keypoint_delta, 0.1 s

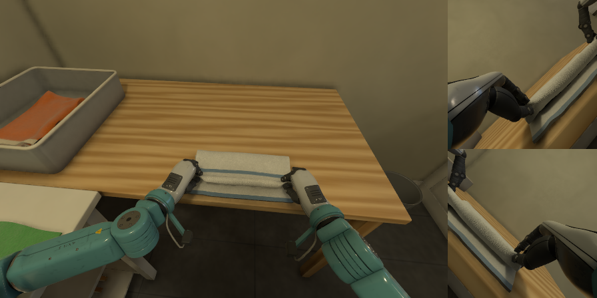R 171 445 308, -10 74 66, -11 -67 74, 1, tips 18 36 125, 22 53 126, 1 50 126. L -75 446 334, 24 74 62, -27 67 -69, 2, tips 18 -33 125, 22 -50 126, 7 -49 126. Base. Head 6 46. Camera 495, 0 72 70, 100 0 0

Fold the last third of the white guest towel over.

R501513491497493508498498501t501530486i497477489m503489494 L497513491504493508501498501t500469487i496521490m498511493 B500500500 E500500
